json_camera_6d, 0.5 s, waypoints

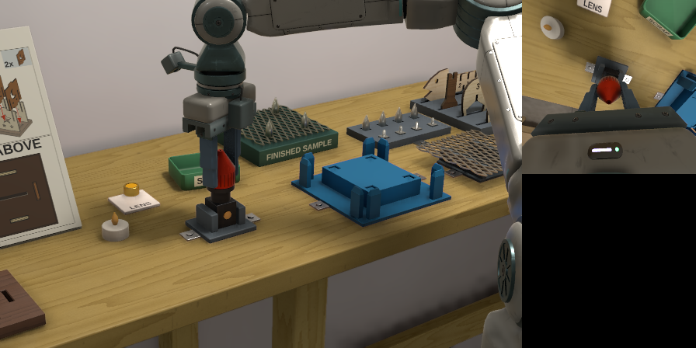R -57 -2 1227, -1 92 39, 54 -32 77, 40. Camera 576, 1 -92 -40
{"arm": {"position": [-0.057, -0.002, 1.227], "rotation": [-0.839, -0.222, 0.496, 0.543, -0.324, 0.775], "gripper": 0.040}}

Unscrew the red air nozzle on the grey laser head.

{"arm": {"position": [-0.056, -0.002, 1.227], "rotation": [-0.925, -0.158, 0.345, 0.379, -0.354, 0.855], "gripper": 0.052}}
